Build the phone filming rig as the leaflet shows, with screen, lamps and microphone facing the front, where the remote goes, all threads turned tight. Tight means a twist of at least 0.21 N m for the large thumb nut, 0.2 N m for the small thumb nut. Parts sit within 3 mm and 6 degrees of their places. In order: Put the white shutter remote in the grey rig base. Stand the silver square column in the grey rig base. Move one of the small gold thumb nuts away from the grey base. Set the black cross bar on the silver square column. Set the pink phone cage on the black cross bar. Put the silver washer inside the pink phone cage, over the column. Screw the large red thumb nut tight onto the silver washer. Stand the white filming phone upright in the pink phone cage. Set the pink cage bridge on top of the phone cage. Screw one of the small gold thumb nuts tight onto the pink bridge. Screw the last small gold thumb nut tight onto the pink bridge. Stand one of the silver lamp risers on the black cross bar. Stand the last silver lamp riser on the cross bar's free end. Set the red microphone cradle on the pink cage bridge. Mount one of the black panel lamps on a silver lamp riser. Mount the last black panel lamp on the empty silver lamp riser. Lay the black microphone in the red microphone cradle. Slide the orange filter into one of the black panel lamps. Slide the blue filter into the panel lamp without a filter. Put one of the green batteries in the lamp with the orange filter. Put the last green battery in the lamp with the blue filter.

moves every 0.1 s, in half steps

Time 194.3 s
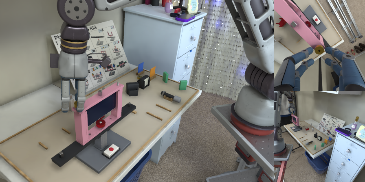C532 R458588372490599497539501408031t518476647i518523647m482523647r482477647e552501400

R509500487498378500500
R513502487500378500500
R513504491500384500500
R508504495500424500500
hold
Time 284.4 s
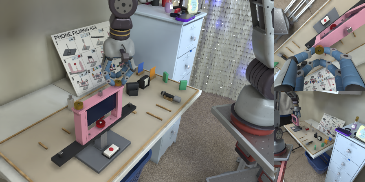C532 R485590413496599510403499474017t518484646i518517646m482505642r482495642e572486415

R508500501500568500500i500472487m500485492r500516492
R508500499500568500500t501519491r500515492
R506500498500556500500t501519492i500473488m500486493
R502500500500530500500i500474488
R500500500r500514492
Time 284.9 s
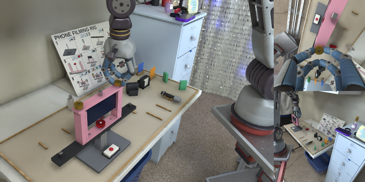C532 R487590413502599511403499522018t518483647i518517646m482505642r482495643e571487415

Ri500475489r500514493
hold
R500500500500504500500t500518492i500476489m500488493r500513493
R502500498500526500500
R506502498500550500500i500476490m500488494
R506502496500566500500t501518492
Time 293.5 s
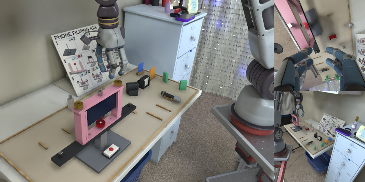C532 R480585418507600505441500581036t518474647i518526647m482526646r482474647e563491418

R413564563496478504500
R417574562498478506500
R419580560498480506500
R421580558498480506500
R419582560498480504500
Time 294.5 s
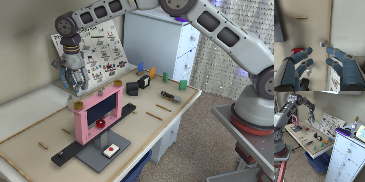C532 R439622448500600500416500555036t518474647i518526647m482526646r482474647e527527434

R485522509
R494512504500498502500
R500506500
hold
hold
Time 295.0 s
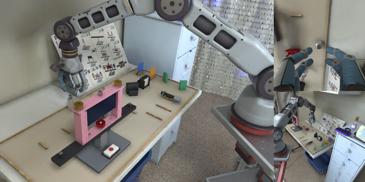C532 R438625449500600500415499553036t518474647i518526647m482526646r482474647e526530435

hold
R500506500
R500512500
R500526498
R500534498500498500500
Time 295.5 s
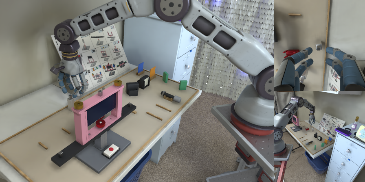C532 R438629449499600500415499553036t518474647i518526647m482526646r482474647e525531435

R500542498
R500538500
R500532500
R500520500
hold
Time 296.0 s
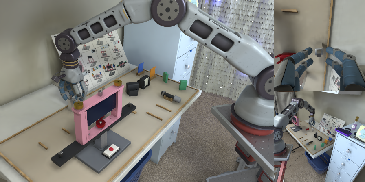C532 R438636449499600500415499552036t518474647i518526647m482526646r482474647e523535435

hold
R500500500
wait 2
Rt500504500i500497500m500497500r500504500
Rt500508500i500493500m500494500r500507500
Rt500510500i500490500m500491500r500510500
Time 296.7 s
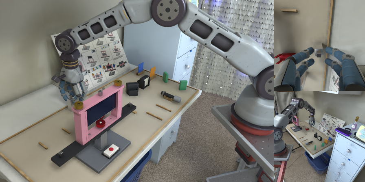C532 R438636449499600500415499552026t518480647i518522647m482522646r482479647e523535435

Rt500506500i500489500m500489500r500511500
Rt500506500i500495500m500495500r500505500
Rt500501500i500500499m500495500r500504500
Rt500507497i500492497m500494498r500507497
Rt500515493i500478491m500482492r500519491
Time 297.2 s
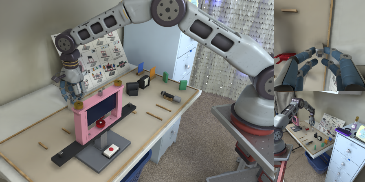C532 R438637449499600500415499552016t518485647i518517646m482511645r482490645e523535435

Rt500521490i500469485m500475486r500526486
Rt500518491i500472486m500482490r500518490
Rt500517492i500475488m500486493r500514493
Rt500516493i500476490m500487494r500512494
Rt500515493i500477490m500488494
Ri500478490r500511494
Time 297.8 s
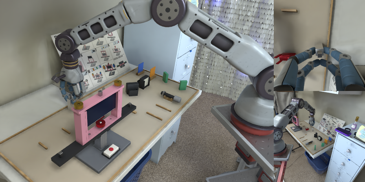C532 R438637449499600500415499552014t518486646i518516646m482507643r482496643e523535435

R500494500t500514494m500489495r500510495
R500484498i500478491
R501466490
R504450478i500479491
R508436454500502500500m500490495
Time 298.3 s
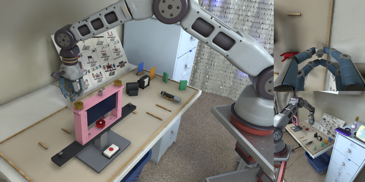C532 R438632448499600500415499552014t518486646i518516646m482507643r482496643e525532434

R513430431t500513494r500509495
R517428409500502500500
R518430399500502500500
R518432393500502500500
R518432393500502500500t500514494i500478490m500489495r500510495
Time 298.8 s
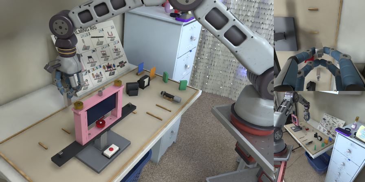C532 R441615428499600501416499554014t518485646i518516646m482507643r482495643e532519422

R518430393500504500500
R520430393
R520432393
R521432391500502500500
R519434391
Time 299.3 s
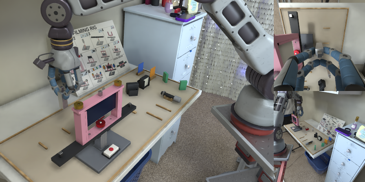C532 R446598400499600501417498556014t518485646i518516646m482507643r482495643e539511409

R519436391500504500500
R519452391
R521470389
R518506403500502500500
R514540421
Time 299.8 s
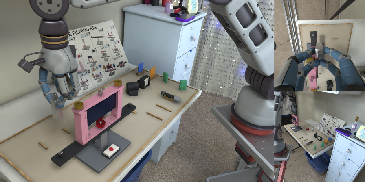C532 R452586371498600501418498558014t518485646i518516646m482507643r482495643e542510397

R508574448
R507590466
R503582484
R503560492
R500532498
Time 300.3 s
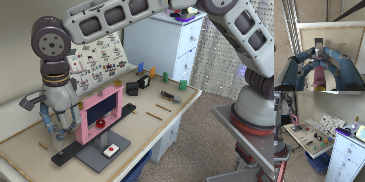C532 R453604362499600501419498558014t518485646i518516646m482507643r482495643e539515392

R500516498
hold
hold
hold
R500502500500502500500
R500508500
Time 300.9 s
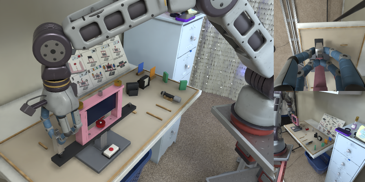C532 R453607362498600501419498558014t518485646i518516646m482507643r482495643e539516392

R500510500500502500500
R500510500
R500508500
R500508500
hold
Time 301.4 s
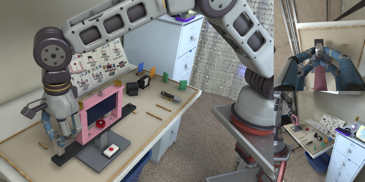C532 R453609362498600501419498559014t518485646i518516646m482507643r482495643e538516392

hold
hold
R500502500
R500506500500500502500
R500512500498500502500
R502514500498500502500
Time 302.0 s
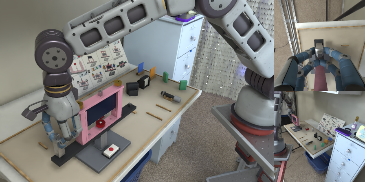C532 R453611362498600501419498559014t518485646i518516646m482507643r482495643e538516392

R500514502498500502500
R500510500
hold
hold
hold
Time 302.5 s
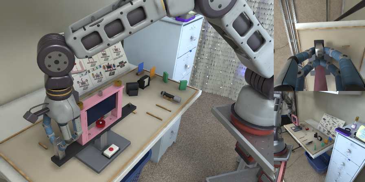C532 R453613362497600500419498559014t518485646i518516646m482507643r482495643e538517392

Rt500507498i500488496m500494498r500505498
Rt500501500i500499500m500499500r500501500
Rt500499500i500501500m500501500r500499500
hold
Rt500499499i500500499m500501499r500499499
Ri500501500
Rt500495499i500505499m500505500r500495500
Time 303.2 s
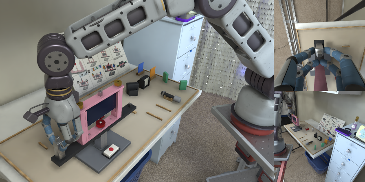C532 R453613362497600500419498559020t518483646i518518647m482509643r482493643e538517392

Rt500492500i500509500m500512502r500487503
Ri500507500m500513503r500485503
Ri500503501m500511503r500488503
Rr500493501
Rr500496501
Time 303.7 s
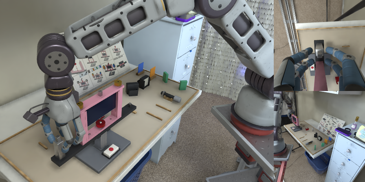C532 R453613362497600500419498559034t518475646i518525647m482523647r482477646e538517392

Rm500502500
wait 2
R500496500
R502488500
R500474500
R500462500
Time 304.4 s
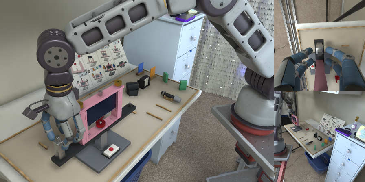C532 R453609362497600500419498559034t518475646i518525647m482525647r482476646e539516392

R500444504
R501426508
R503410516
R506408529500498500500
R508420553
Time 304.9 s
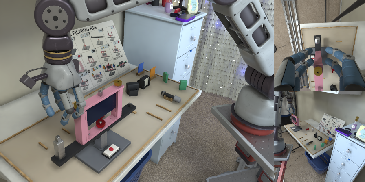C532 R454589366496600500419497559034t518475646i518525647m482525647r482476646e543509395

R510442575500496498500
R514470597500494498500
R517492614500492498500
R519514622500492498500
R517530620500492498500
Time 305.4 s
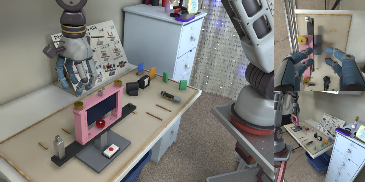C532 R458586393498600499416499554034t518475646i518525647m482525647r482475647e549501407

R519544618502494500500
R517552616502494500500
R517556614502494500500
R517558614500494498500
R517558614500494498500
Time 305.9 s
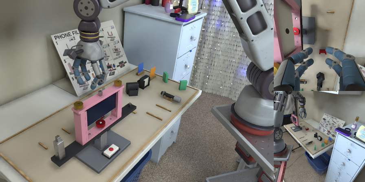C532 R462599422498600499413499549034t518475646i518525647m482525647r482475647e551499419

R517558614500492498500
R517558612502492500500
R517556614502494500500
R517558614502494500500
R515558612500494500500
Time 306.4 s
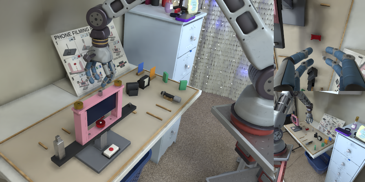C532 R467614451499600500410499544034t518475646i518525647m482525647r482475647e547503433

R514554599500494500500
R513550587502494500500
R511540563502496500500
R507532541
R503518518
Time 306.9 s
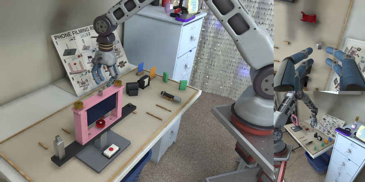C532 R469624468499600500409499541034t518475646i518525647m482525647r482475647e544508443

R500510506
R500504500500498500500
hold
hold
hold
R498506500
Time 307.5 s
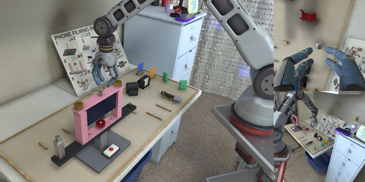C532 R469625468499600500408499540034t518475646i518525647m482525647r482475647e544509444

R498514500
R498526500500498500500
R500534500
R500540500
R500540500
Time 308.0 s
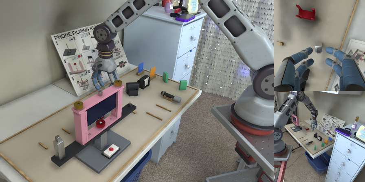C532 R469632468499600500408499539034t518475646i518525647m482525647r482475647e541512445

R500530500
R502522500
hold
R500504500
hold
hold
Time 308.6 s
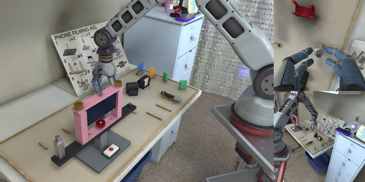C532 R469637468499600500408499539034t518475646i518525647m482525647r482475647e539515445

hold
Rt500503500i500495499m500497500r500503500
Rt500507500i500492499m500493500r500507500
Rt500509500i500489500m500490500r500510500
Rt500508500i500497500
Rt500507498i500490497m500490497r500510497
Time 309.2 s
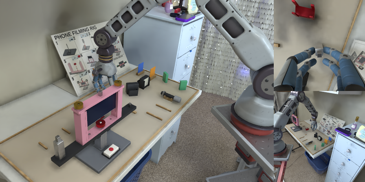C532 R469637468499600500408499539018t518483647i518517647m482516647r482484647e539515445

Rt500515493i500476489m500478489r500522489
Rt500523487i500464479m500469481r500531481
Rt500522488i500466481m500477486r500523486
Rt501523489i500466481m500478488r500522488
Rt501523489i500465481
